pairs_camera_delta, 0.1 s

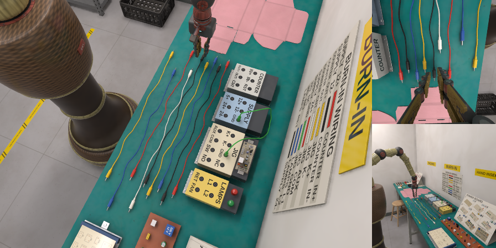R 67 -306 1030, 5 36 93, -93 -33 18, 19. Base. Camera 895, -5 -39 -92

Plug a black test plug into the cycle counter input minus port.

position x=+1 y=+4 z=+8 | base forward=+0 left=+0 turn_left=+0.0
